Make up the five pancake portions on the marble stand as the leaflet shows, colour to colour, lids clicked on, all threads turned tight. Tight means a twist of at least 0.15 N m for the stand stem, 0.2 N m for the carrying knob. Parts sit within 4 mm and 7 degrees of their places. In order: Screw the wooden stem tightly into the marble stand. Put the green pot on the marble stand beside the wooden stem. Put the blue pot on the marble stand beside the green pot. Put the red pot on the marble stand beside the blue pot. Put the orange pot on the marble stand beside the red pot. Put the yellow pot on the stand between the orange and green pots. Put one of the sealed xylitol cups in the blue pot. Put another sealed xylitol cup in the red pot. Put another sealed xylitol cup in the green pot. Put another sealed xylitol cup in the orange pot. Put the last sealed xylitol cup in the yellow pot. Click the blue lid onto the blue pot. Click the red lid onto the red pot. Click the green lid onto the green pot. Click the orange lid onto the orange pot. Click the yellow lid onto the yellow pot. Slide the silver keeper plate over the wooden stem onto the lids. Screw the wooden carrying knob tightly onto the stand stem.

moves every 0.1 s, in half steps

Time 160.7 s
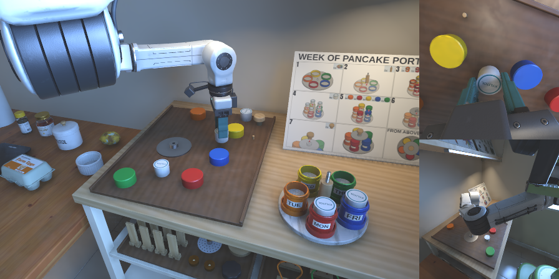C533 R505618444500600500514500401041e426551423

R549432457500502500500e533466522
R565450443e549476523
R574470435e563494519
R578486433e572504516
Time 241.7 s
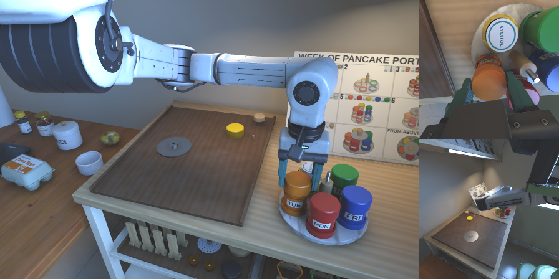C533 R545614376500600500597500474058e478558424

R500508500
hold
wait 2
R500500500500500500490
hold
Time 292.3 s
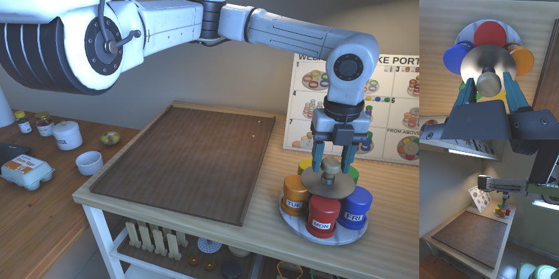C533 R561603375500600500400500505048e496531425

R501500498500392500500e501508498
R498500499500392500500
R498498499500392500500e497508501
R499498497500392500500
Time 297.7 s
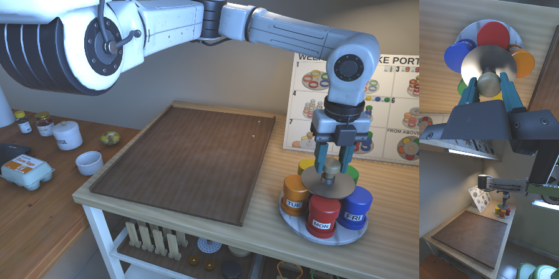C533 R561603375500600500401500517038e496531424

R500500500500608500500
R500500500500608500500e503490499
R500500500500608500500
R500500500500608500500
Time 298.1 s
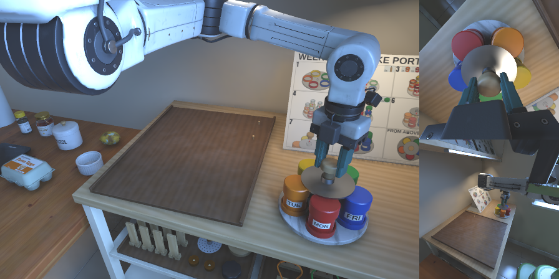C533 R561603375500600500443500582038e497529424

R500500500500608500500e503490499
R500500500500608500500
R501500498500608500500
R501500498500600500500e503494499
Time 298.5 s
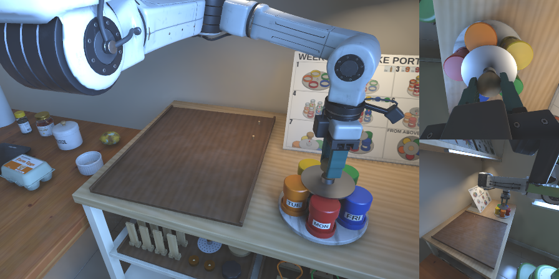C533 R561603375500600500517500598038e497528424

R500500500500564500500
hold
R500500500500504500500
hold
R500500500500500500510
hold
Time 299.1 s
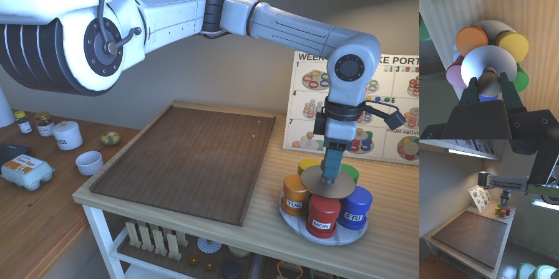C533 R561603375500600500536500593038e497527424

hold
hold
hold
hold
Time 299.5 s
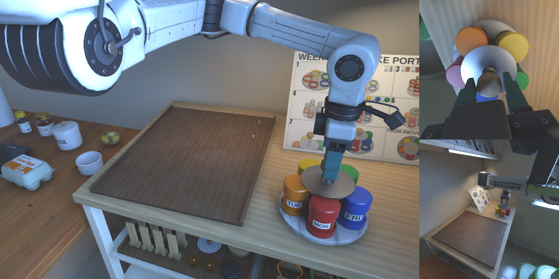C533 R561603375500600500536500593048e497527424

R500500500500494500500
R500500500500456500500
R500500500500416500500e500500500
R500498500500396500500
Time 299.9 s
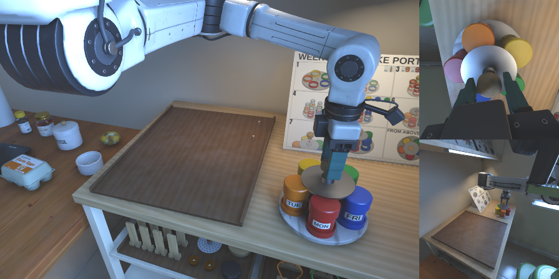C533 R561603375500600500506500600048e497527424

R500498500500392500500
R500500500500392500500e497508501
R498500499500392500500
R498500499502392501500
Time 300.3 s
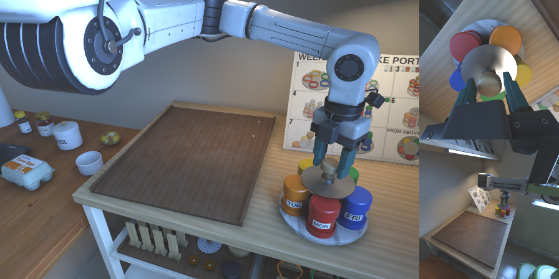C533 R561603375500600500433500574048e497529424

R497500501500392500500e497506501
R500498500500392500500
R500498500500392500500
R500500500500394500500e501508498
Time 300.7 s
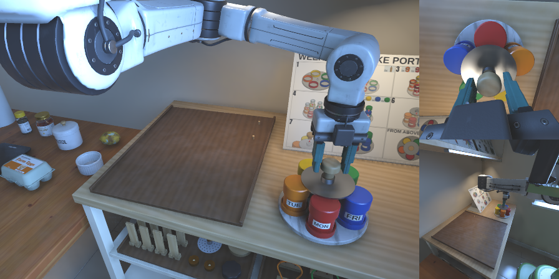C533 R561603375500600500400500504048e496531424

R498500499500394500500
R498500499500392500500
R498500499500392500500e498512499
R498500499500392500500
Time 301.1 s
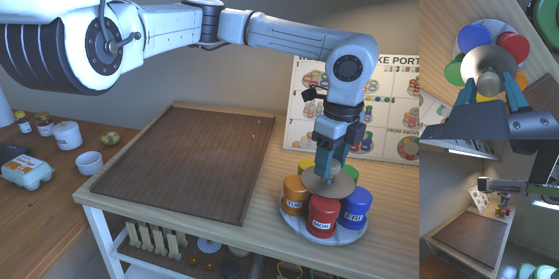C533 R561603375500600500427500432048e495533425

R501498498500392500500e501508498
R501500498500392500500
R501498498500392500500e502512497
R498500499500392500500
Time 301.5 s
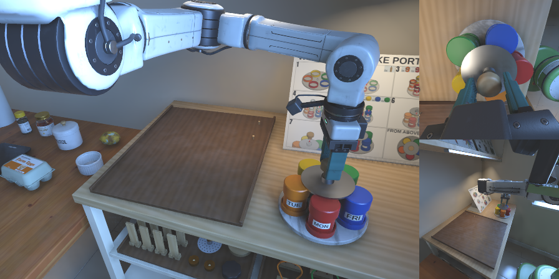C533 R561603375500600500487500401048e495536424

R498500499500392500500e499516497
R498500499500394500500
R501498498500394500500e498512499
R501500498500392500500
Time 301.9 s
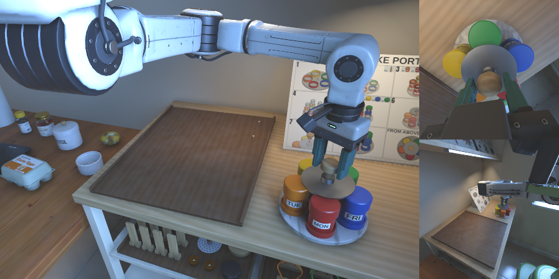C533 R561603375500600500568500427048e495539424

R502500501500392500500e499514497
R500500500500392500500
R500498500500392500500
R501500498500392500500e498520496
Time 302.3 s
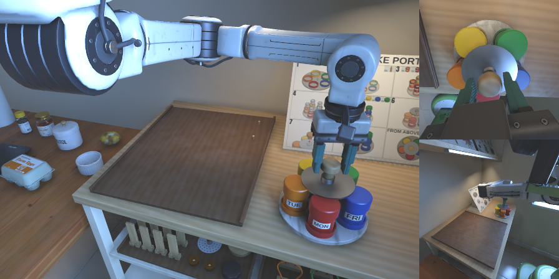C533 R561603375500600500600500498048e494544423

R500500500500392500500
R500498500500392500500e495520497
R500500500500400500500
R502500501501436498500
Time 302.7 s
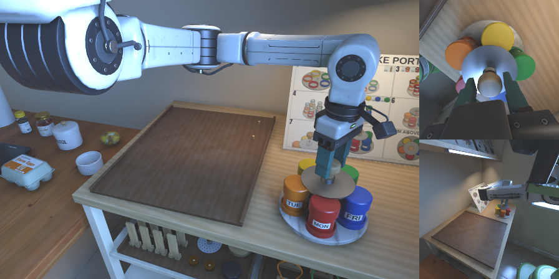C533 R561603375500600500573500568048e494548422

hold
R498500499500496500500
hold
hold
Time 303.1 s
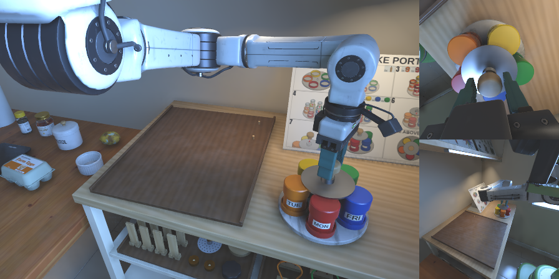C533 R561603375500600500565500576048e493549422

R500498500500502500460
R500498500500500500460
R500498500500500500460
R500500500500500500460
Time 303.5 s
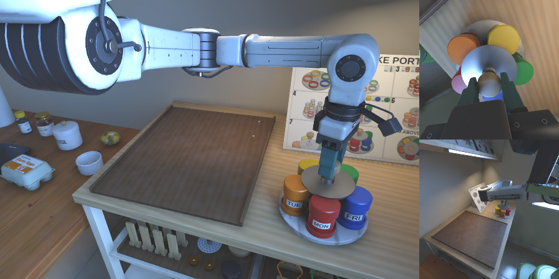C533 R561603375500600500565500576039e493549422

R500500500500500500461
hold
R500500500500508500500
R500500500500544500500e502484504
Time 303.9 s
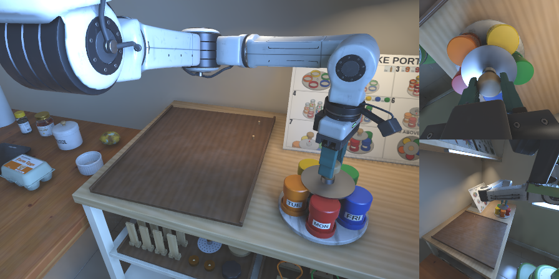C533 R561603375500600500570500572038e493549422

R499500497500584500500
R499500497500604500500
R498500499500608500500e504476505
R498500499500608500500
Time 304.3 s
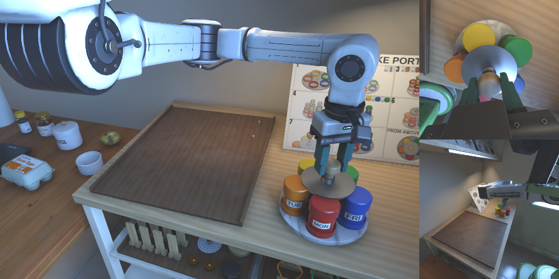C533 R561603375500600500600500505038e494545423

R498500499500608500500e505476503
R498500499500608500500
R498500499500608500500e502478504
R498500499500608500500
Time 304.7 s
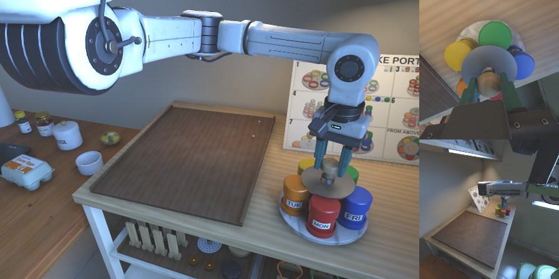C533 R561603375500600500574500433038e495540424

R498500499500608500500
R498500499500608500500e501484503
R498500499500608500500
R498500499500608500500e504482500
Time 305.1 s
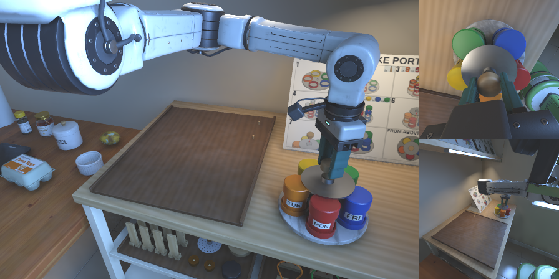C533 R561603375500600500504500400038e495537424

R498500499500608500500
R500500500500608500500
R500500500500608500500e505486499
R500500500500608500500
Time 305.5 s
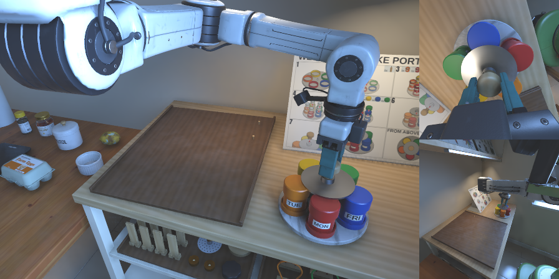C533 R561603375500600500432500427038e496534424

R500500500500608500500e502486501
R500500500500608500500
R500500500500608500500e502486501
R500500500500608500500
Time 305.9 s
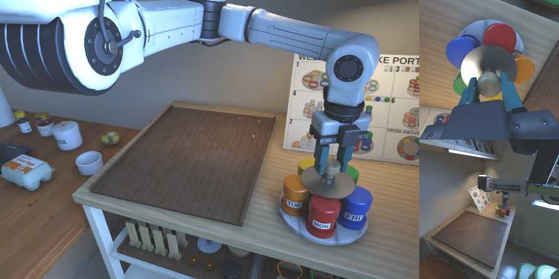C533 R561603375500600500400500497038e496531424

R500500500500608500500
R500500500500608500500e503490499
R500500500500608500500
R500500500500608500500
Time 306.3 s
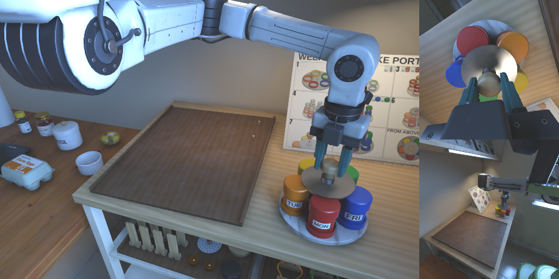C533 R561603375500600500428500569038e497529424

R500500500500608500500e503492499
R500500500500608500500
R500500500500608500500e507488497
R500500500500608500500
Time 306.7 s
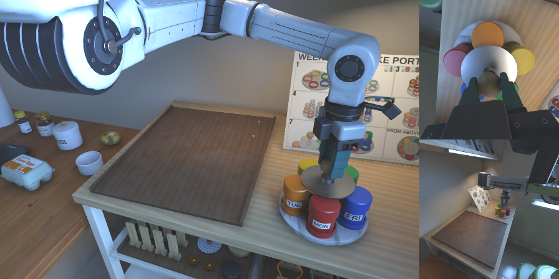C533 R561603375500600500498500600038e497528424

R501500498500600500500
R500500500500564500500
hold
hold
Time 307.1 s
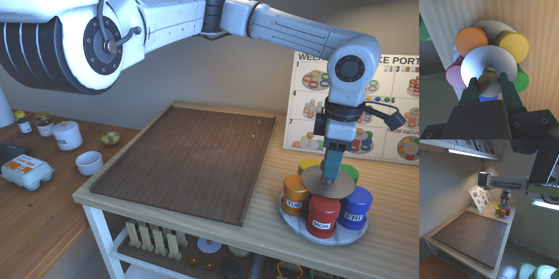C533 R561603375500600500536500593038e497527424

hold
R500500500501500498510
hold
R500500500500500500500
hold
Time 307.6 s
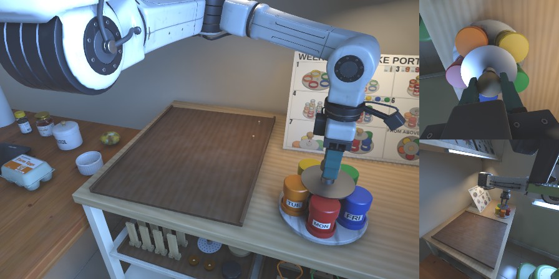C533 R561603375500600500536500593038e497527424

hold
hold
R500500500500476500500e504496498
R500500500500434500500
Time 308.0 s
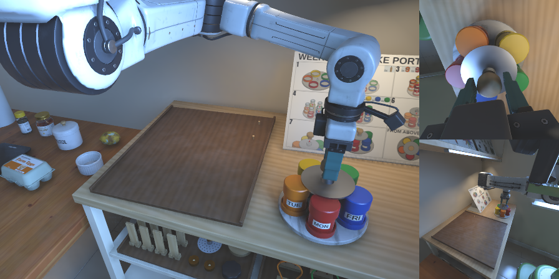C533 R561604375500600500530500595048e497527424

R500498500500404500500e500500500
R500498500500394500500
R500498500500392500500
R500500500500392500500e497508501
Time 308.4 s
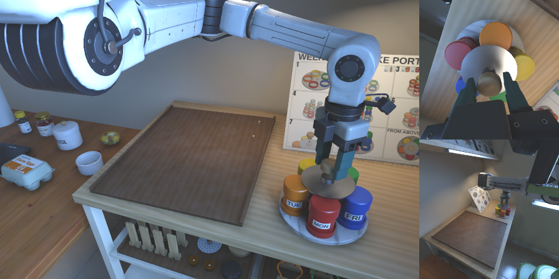C533 R561603375500600500458500591048e497529424

R498500499500392500500
R500500500502392501500e500506500
R499500502502392501500
R500498500500392500500e497506501
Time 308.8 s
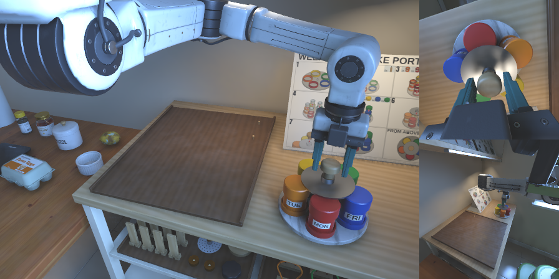C533 R561604375500600500406500533048e497530424

R498498499501392498500
R498500499500392500500e497508501
R498502499500392500500
R500500500500392500500e501508498
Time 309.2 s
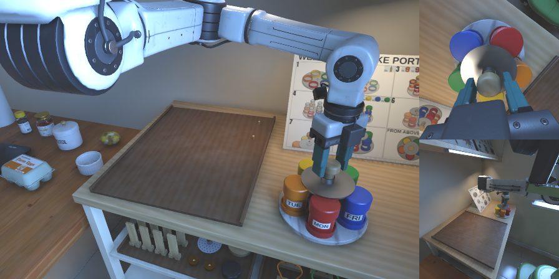C533 R561604375500600500410500456048e496532425

R498498499500392500500
R498498499500392500500
R499500497500392500500e498514499
R501500498500392500500
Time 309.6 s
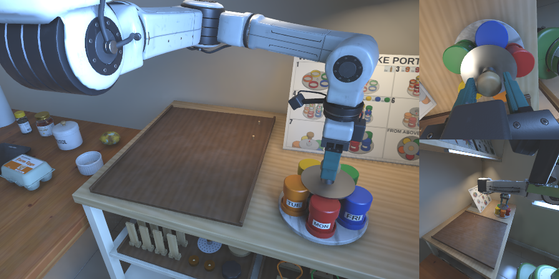C533 R561604375500600500468500405048e495535424

R500500500500392500500e502510497
R500500500500392500500
R501498498500416500500
R498500499500458500500
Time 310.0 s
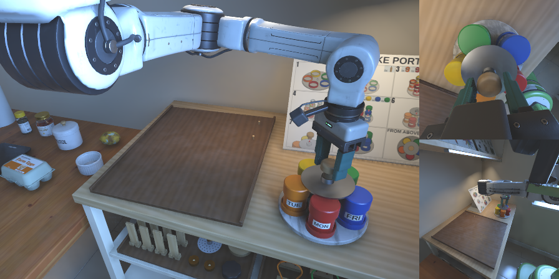C533 R561604375500600500535500406048e495538424

R498500499
hold
hold
R500500500500502500460
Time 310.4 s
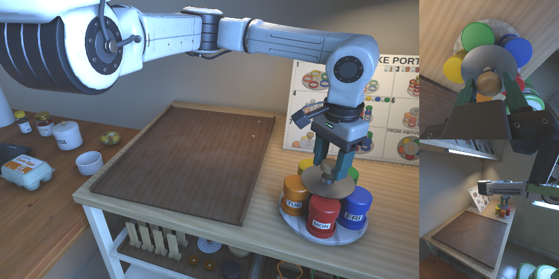C533 R561604375500600500544500410048e495538424

R500500500500500500460
R500498500500500500460
hold
R500500500500500500460
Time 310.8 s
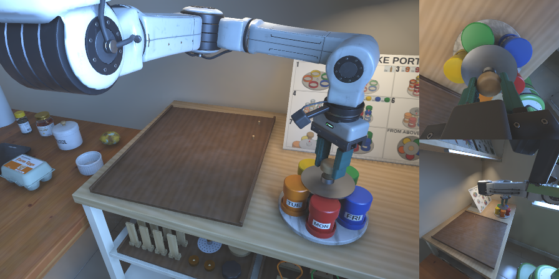C533 R561603375500600500544500410038e495538424

R500500500500500500490
R500500500500522500490e502492501
R500502500500560500490
R500502500500588500500e501484503
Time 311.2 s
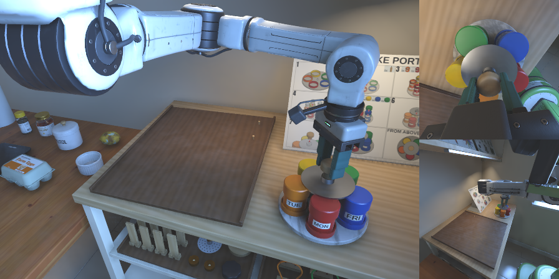C533 R561604375500600500526500403038e495537424

R500504500500598500500
R500504500500600500500
R500504500500600500500e502488501
R500506500500600500500
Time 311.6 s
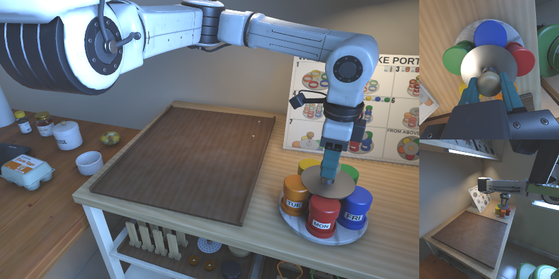C533 R561604375500600500447500415038e495534424

R500506500500600500500
R500508500500598500500e503494499
R500508500500598500500e505488499
R500510500500600500500e507494497
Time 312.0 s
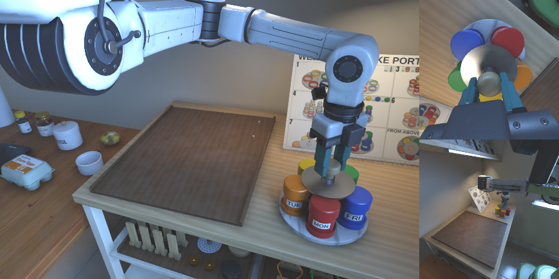C533 R561604375500600500404500471038e496531425

R501510498500600500500e503496499
R501510498500596500500e507494497
R498510499500590500500
R498510499500586500500
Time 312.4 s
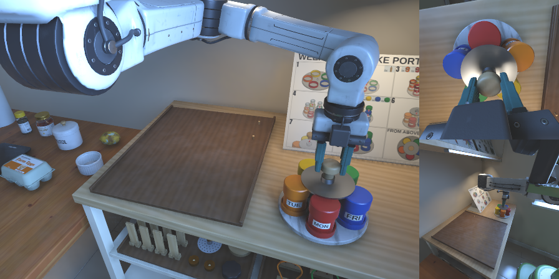C533 R561604375500600500407500537038e496529424

R498510499502584501500
R499510497502586501500e507498497
R500510500500586500500e503494499
R500508500498568499500e500496500
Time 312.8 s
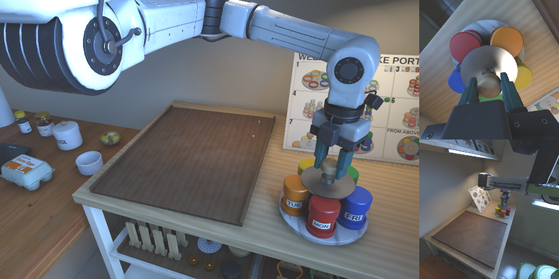C533 R561604375500600500443500582039e497528424

R500506500500536500500
hold
R500506500500506500500
hold
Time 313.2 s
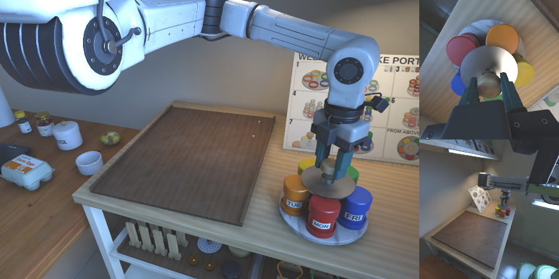C533 R561604375500600500450500587038e497528424

hold
R500506500500504500522
hold
hold
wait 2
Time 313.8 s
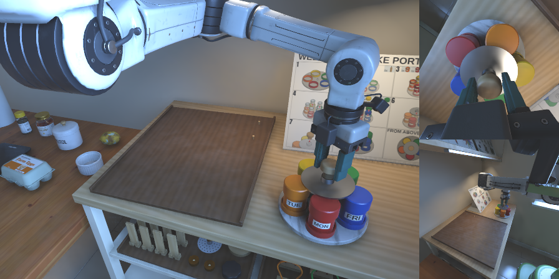C533 R561605375500600500451500587048e497528424

hold
hold
R500498500
R500494500
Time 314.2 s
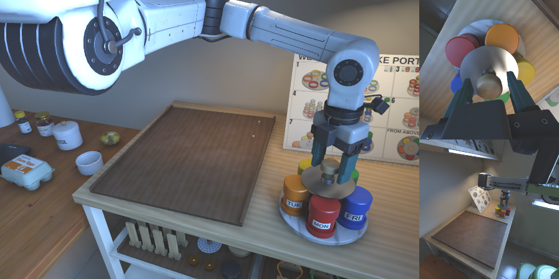C533 R561605375500600500452500588060e497528424

R500488500
R500470500
R501446503500498500500
R505434515500496500500
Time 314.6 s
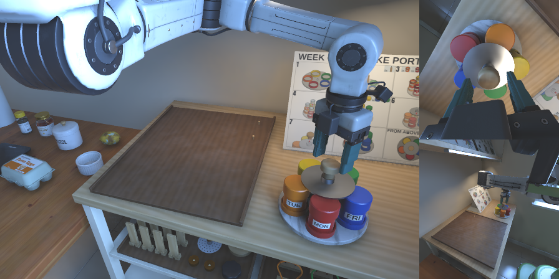C533 R562597376500600500451500587060e497525425

R512436531500492500500
R520452552500488500500e484470507
R526474577500482500500e488480504
R525490594500480500500e481496508
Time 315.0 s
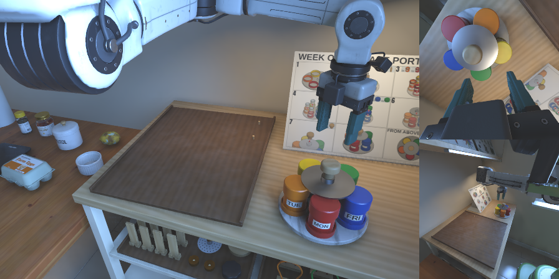C533 R566588389500600500442500582060e494519426

R518498602500478500500e479502508
R497500598500478500500e467502513
R468498593500476500500e444498520
R435498568501476498500e423496523
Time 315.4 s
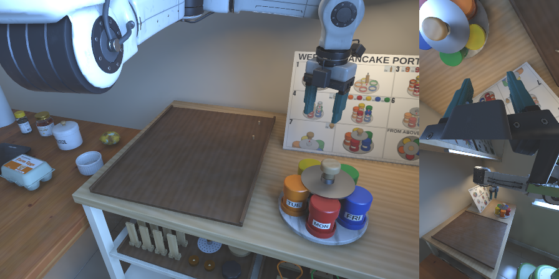C533 R563588409500600500429500571060e486519429

R409502534500478500500e409494522
R397500504500478500500
R395500484502476501500
R406500474502480501500
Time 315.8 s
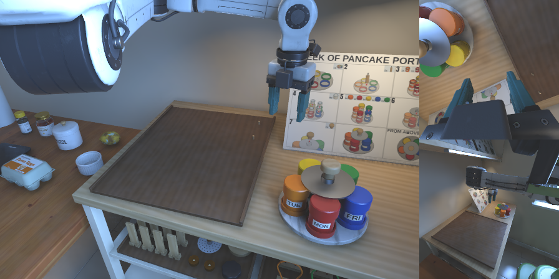C533 R542588409500600500419500558060e466518433

R422498474499484502500e435490503
R445498479499488502500
R471500487499492502500
R488502493
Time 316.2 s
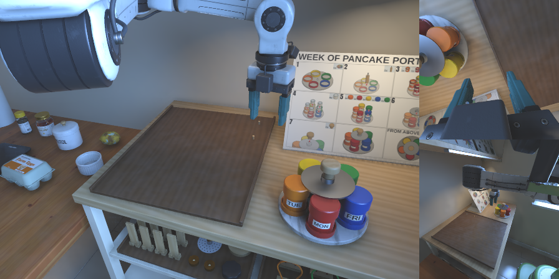C533 R532588406500600500414500552060e455517433

hold
R498500499500500500500
hold
hold
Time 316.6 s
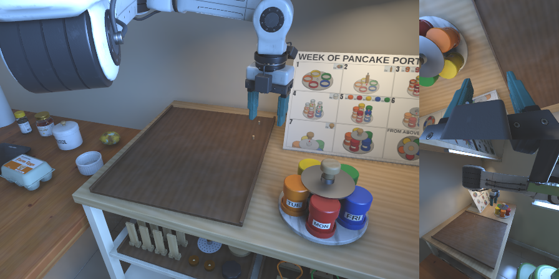C533 R532588406500600500414500551060e455517433

hold
hold
hold
hold
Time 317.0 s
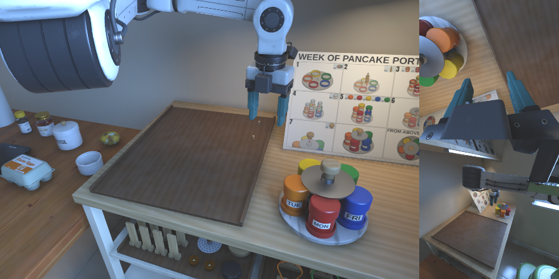C533 R532588406500600500414500551060e455517433

hold
hold
hold
hold
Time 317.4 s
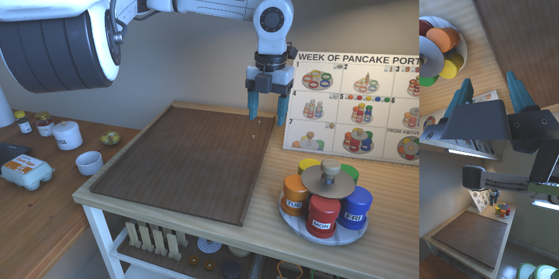C533 R532588406500600500414500551060e455517433

done
